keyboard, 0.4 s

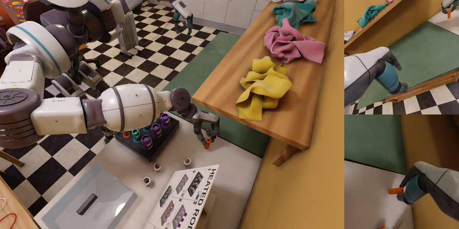R 137 639 363, 15 87 -48, 95 0 31, 6, tips 21 38 153, 24 74 155, 9 54 87. L 53 483 1037, 0 100 1, -87 0 50, 34, tips 21 -21 153, 21 -95 155, 9 -54 93. Base. Camera 722, -3 78 62, 100 3 0

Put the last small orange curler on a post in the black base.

R> a92 r78 w30 e15 x6 middle 0 0 -4 L> x1
